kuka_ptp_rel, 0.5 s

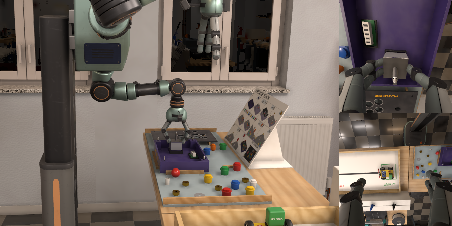R joints 28 98 125 -67 109 127, 330 -400 534, 0 0 -100, 0 100 0, 126, tips 0 -75 146, 12 74 147, -12 74 147. L joints -12 17 110 17 -97 5, 352 308 74, 0 0 -100, -100 1 0, 43, tips 0 30 145, 12 -30 146, -12 -30 146. Torso joints 906. Base. Camera 69 -1576 649, 13 96 -23, 99 -13 2

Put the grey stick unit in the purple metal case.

R: PTP_REL {A1 -0.06, A2 0.12, A3 0.01, A4 0.05, A5 -0.11, A6 -0.03}
L: PTP_REL {A1 -0.03, A2 -1.14, A3 -2.01, A4 -1.61, A5 2.06, A6 -0.47}
L: GRIP(28.3)
